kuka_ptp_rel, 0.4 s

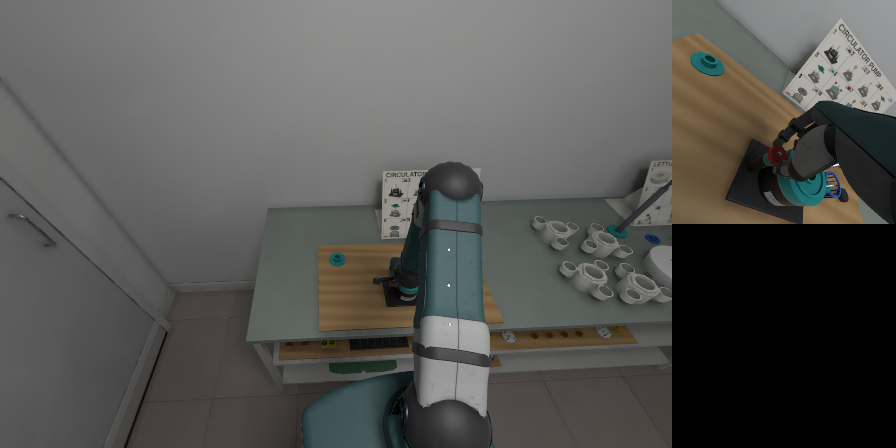R joints 19 56 120 -33 0, 515 -140 868, 0 0 -100, 95 -32 0, 6, tips 6 31 124, 22 61 126, 6 44 70. Torso joints 787. Camera 19 158 1739, 67 -12 -73, -18 -98 0

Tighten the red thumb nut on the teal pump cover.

GRIP(7.1)
SET_thumb({thumb_x -1.4, thumb_y -18.5, thumb_z 3.6})
SET_index({index_x -4.2, index_y 19.0, index_z 6.0})
